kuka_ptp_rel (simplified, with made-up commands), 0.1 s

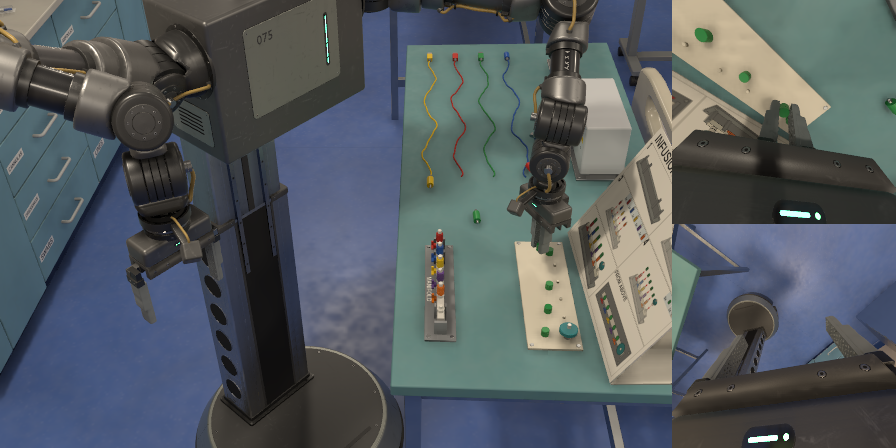R joints -19 123 17 139 -62 16 153, 334 -425 342, 0 0 -100, 0 -100 0, 110. L joints 87 35 -125 98 -54 -7 -140, 490 294 65, 1 0 -100, -93 36 -1, 14. Torso joints 890. Camera 1141 -854 1138, -58 53 -62, 71 70 -6

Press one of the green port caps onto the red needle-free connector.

R: PTP_REL {A1 0.02, A2 0.12, A3 0.07, A4 -0.09, A5 0.01, A6 0.18, A7 0.00}
L: PTP_REL {A1 0.91, A2 -0.06, A3 0.54, A4 4.75, A5 -1.49, A6 -1.63, A7 4.20}
L: GRIP(0.0)
SET_torso({t1 -0.9})
